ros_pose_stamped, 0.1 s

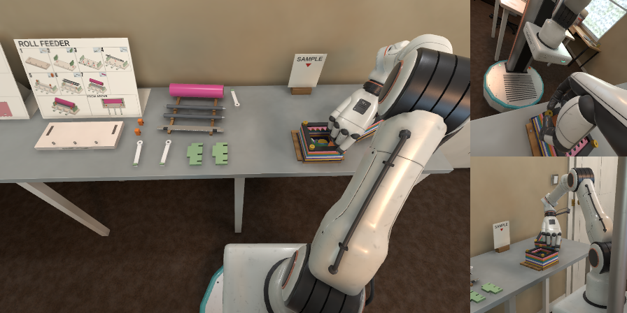R 493 -219 856, 0 0 -100, -72 70 0, 5, tips 24 48 155, 26 85 156, 9 64 89, -14 61 80, -31 59 73. Base. Head 0 54. Camera 15 155 1473, 58 0 -81, 0 -100 0
pose: {position: {x: 0.4929, y: -0.2189, z: 0.8564}, orientation: {x: 0.390, y: -0.921, z: 0.000, w: 0.001}}
gripper: {position: 0.0053}
thumb: {thumb_x: 0.0243, thumb_y: 0.0476, thumb_z: 0.1546}
index: {index_x: 0.0257, index_y: 0.0846, index_z: 0.1555}
middle: {middle_x: 0.0094, middle_y: 0.0639, middle_z: 0.0891}
ring: {ring_x: -0.0141, ring_y: 0.0609, ring_z: 0.0796}
little: {little_x: -0.0315, little_y: 0.0594, little_z: 0.0727}
base: {forward: 0.0000, left: 0.0000, turn_left: 0.000}
head: {pan: -0.001, tilt: 0.949}

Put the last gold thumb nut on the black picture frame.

pose: {position: {x: 0.4929, y: -0.2188, z: 0.8573}, orientation: {x: 0.413, y: -0.911, z: 0.000, w: -0.002}}
gripper: {position: 0.0066}
thumb: {thumb_x: 0.0247, thumb_y: 0.0476, thumb_z: 0.1545}
index: {index_x: 0.0257, index_y: 0.0847, index_z: 0.1556}
middle: {middle_x: 0.0089, middle_y: 0.0640, middle_z: 0.0892}
ring: {ring_x: -0.0143, ring_y: 0.0607, ring_z: 0.0794}
little: {little_x: -0.0314, little_y: 0.0593, little_z: 0.0730}
base: {forward: 0.0001, left: -0.0002, turn_left: 0.000}
